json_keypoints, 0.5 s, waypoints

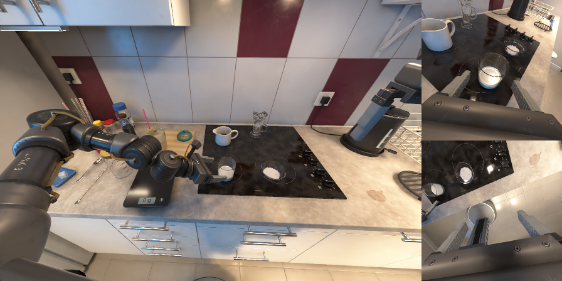R 408 -287 350, 0 0 -100, 0 -100 0, 110. L 491 62 79, 53 -67 -53, -79 -62 0, 92. Base. Head 11 39. Camera 134 17 514, 76 15 -63, 19 -98 0
{"right": {"points": [408.6, -287.1, 470.4, 408.5, -222.2, 350.4, 408.5, -352.2, 350.4]}, "left": {"points": [428.2, 141.9, 142.6, 447.5, 27.1, 79.5, 535.1, 96.2, 79.3]}, "base": [0.0, 0.0, 0.000], "head": [0.191, 0.682]}

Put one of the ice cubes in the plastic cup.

{"right": {"points": [409.0, -287.7, 470.2, 408.9, -222.7, 350.2, 408.8, -352.7, 350.2]}, "left": {"points": [414.7, 157.1, 154.9, 434.9, 42.6, 91.7, 521.9, 112.4, 91.5]}}
